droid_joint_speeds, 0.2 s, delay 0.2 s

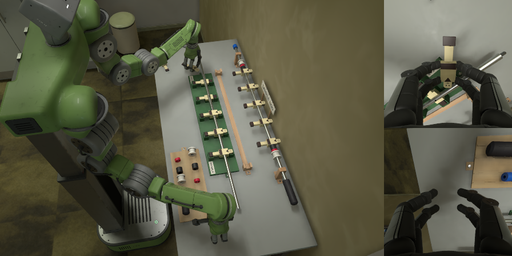R joints 32 -13 57 65 124 142 3, 425 -413 102, -1 -1 -100, 0 100 -1, 37, tips 19 -27 146, 18 26 146, -18 27 146, -18 -27 146. L joints 37 13 42 44 137 123 -32, 483 503 72, 0 0 -100, 67 74 0, 24, tips 19 20 145, 18 -20 145, -18 -20 145, -18 20 145. Torso joints 806. Base. Camera 297 -705 1231, 8 56 -82, 99 -16 -1

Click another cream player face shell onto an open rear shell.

[0.00, 0.00, 0.00, 0.00, 0.00, 0.00, 0.00, 0.70, 0.000, 0.000, 0.000, 0.000, 0.000, 0.000, 0.000, 0.000, 0.000, 0.000, 0.000, 0.000, -0.34, 0.02, -0.12, 0.23, -0.08, 0.19, 1.43, 0.93, 0.000, 0.000, 0.000, 0.000, 0.000, 0.000, 0.000, 0.000, 0.000, 0.000, 0.000, 0.000, 0.000, 0.000, 0.000, 0.00]
